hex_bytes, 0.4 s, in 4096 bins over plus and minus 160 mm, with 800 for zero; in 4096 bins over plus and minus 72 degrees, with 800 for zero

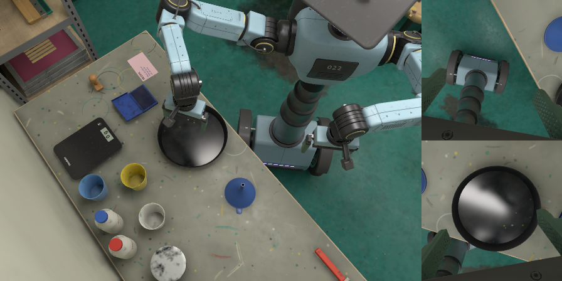R -77 1043 468, -5 100 -7, -95 -3 31, 110. L 341 995 354, 0 100 0, -99 0 12, 110. Camera 1298, 0 93 36, 100 0 0

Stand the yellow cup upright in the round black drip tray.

B2FA76A307B98A5966000800800800800800800000
